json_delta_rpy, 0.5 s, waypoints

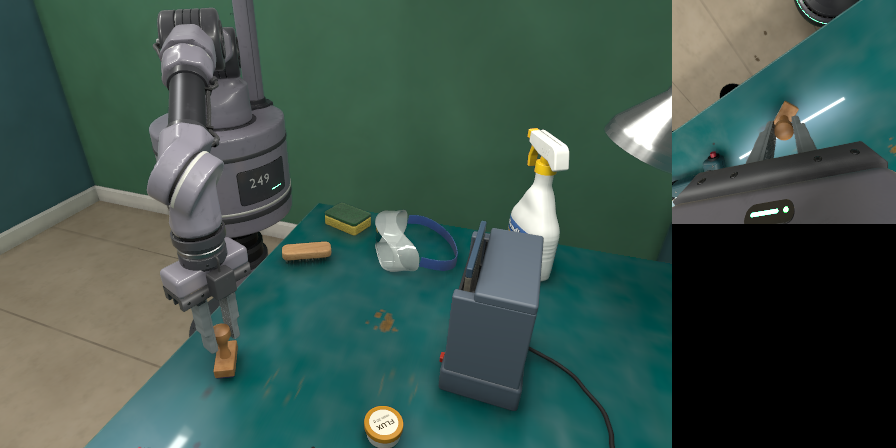R 530 -390 65, 0 0 -100, 0 100 0, 28. Camera 1018 -638 556, -60 62 -51, 74 68 -4

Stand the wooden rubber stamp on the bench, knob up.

{"arm": {"position": {"x": 0.7, "y": 0.3, "z": -6.6}, "rotation": {"roll": 0.0, "pitch": -0.1, "yaw": 0.0}, "grip": 0.62}}
